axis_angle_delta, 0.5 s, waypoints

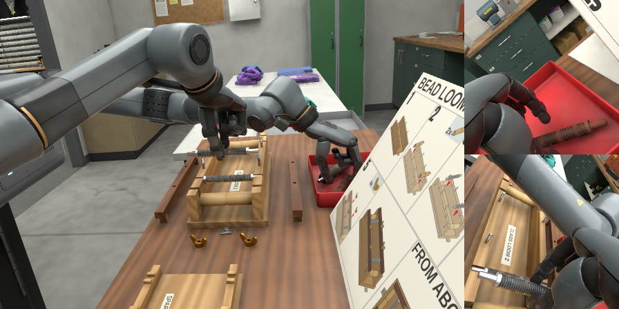R 579 -63 149, 1 -1 -100, 39 92 -1, 3, tips 17 31 123, 24 57 125, 6 45 63, -14 43 56. L 814 38 33, 11 -5 -99, -98 13 -12, 19, tips 17 -21 124, 26 -69 125, 6 -43 75, -13 -40 66. Camera 687 -702 370, -14 93 -34, 99 11 -10

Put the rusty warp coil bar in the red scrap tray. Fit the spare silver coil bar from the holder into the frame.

right position: 0.0 1.5 0.0; gripper: 0.0; thumb: 0.3 1.4 -0.4; index: -0.1 -1.4 -0.6; middle: 0.0 0.0 0.1; ring: 0.0 0.0 0.0
left position: -2.0 5.8 3.7; rotation: 0.33 0.66 0.67 2.2; gripper: 1.8; thumb: 0.0 -0.1 -0.1; index: 0.0 -0.1 0.0; middle: 0.0 0.0 0.0; ring: 0.0 0.0 0.0
